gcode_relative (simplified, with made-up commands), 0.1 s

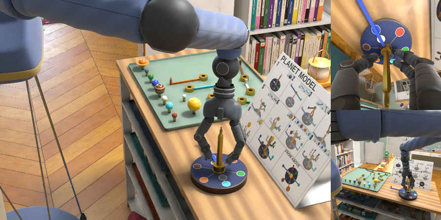R 657 -424 77, -10 -26 -96, 91 -42 2, 42, tips 0 -32 177, 15 33 178, -15 31 178. Base. Camera 273 -1669 1047, 15 83 -53, 98 -18 -1

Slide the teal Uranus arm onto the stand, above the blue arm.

G91 G1 X-0.2 Y0.4 Z18.5 A0.4 B-0.1 C3.3 S42.6
